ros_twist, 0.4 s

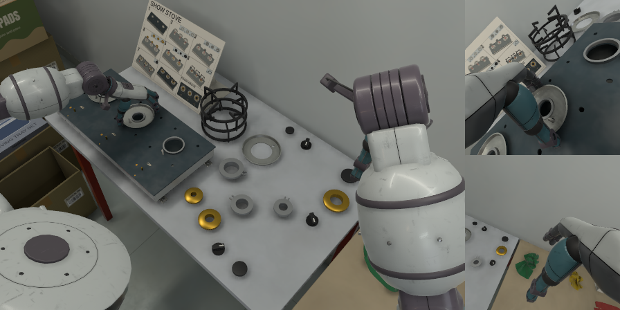R 717 -172 582, 0 0 -100, 100 0 0, 119, tips 21 -14 152, 30 130 154, 6 130 155. L 607 663 87, 4 6 -100, -99 15 -3, 117, tips 25 17 150, 30 -123 154, 8 -118 153. Base. Camera 188 -366 1183, 40 48 -78, 77 -63 1

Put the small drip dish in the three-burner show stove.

right_twist: {linear: {x: 0.000, y: 0.000, z: 0.000}, angular: {x: 0.00, y: 0.00, z: 0.00}}
right_gripper: {position: 0.119}
right_thumb: {thumb_x: 0.000, thumb_y: 0.000, thumb_z: 0.000}
right_index: {index_x: 0.000, index_y: 0.000, index_z: 0.000}
right_middle: {middle_x: 0.000, middle_y: 0.000, middle_z: 0.000}
left_twist: {linear: {x: -0.001, y: 0.001, z: 0.029}, angular: {x: 0.00, y: 0.00, z: 0.00}}
left_gripper: {position: 0.119}
left_thumb: {thumb_x: 0.003, thumb_y: 0.025, thumb_z: -0.014}
left_index: {index_x: 0.000, index_y: -0.023, index_z: -0.005}
left_middle: {middle_x: -0.001, middle_y: -0.023, middle_z: 0.002}
cmd_vel: {linear: {x: 0.000, y: 0.000}, angular: {z: 0.000}}
